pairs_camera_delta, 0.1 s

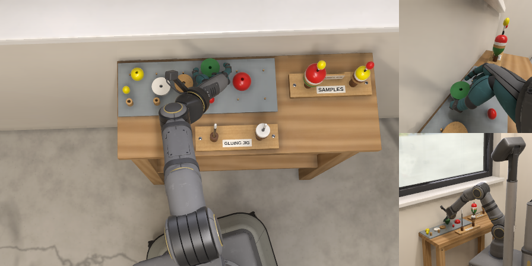R 28 -155 1321, -12 -53 84, 98 -18 2, 40, tips 13 3 104, 13 75 105, 5 37 63. Camera 1318, -1 -19 -98

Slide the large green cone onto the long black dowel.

position x=+0 y=-1 z=+2 rotation rx=+0.1 ry=+0.0 rz=+0.0 grip=+1 thumb thumb_x=+0 thumb_y=+0 thumb_z=+0 index index_x=+0 index_y=+0 index_z=+0 middle middle_x=+0 middle_y=+0 middle_z=+0
